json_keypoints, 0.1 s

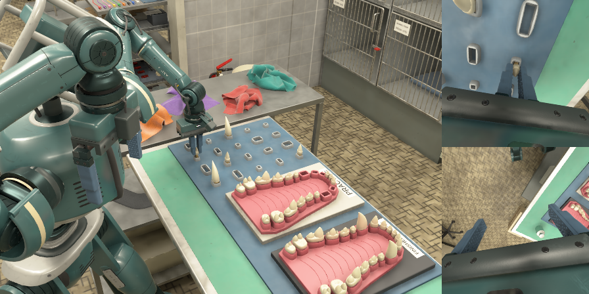R 299 -186 477, 0 0 -100, 0 100 0, 110. L 134 477 47, 0 0 -100, -69 -73 0, 11. Base. Camera 654 -656 910, -29 77 -57, 94 35 -1
{"right": {"points": [299.4, -185.5, 597.4, 299.4, -250.6, 477.4, 299.4, -120.6, 477.4]}, "left": {"points": [134.0, 476.6, 166.7, 123.2, 465.8, 46.7, 144.6, 488.5, 46.8]}, "base": [0.0, 0.0, 0.000]}

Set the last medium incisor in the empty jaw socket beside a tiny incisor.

{"right": {"points": [299.3, -185.8, 597.4, 299.3, -250.8, 477.4, 299.3, -120.8, 477.4]}, "left": {"points": [138.8, 476.3, 200.3, 131.8, 469.6, 80.3, 145.5, 484.2, 80.4]}, "base": [-0.1, -0.1, 0.000]}
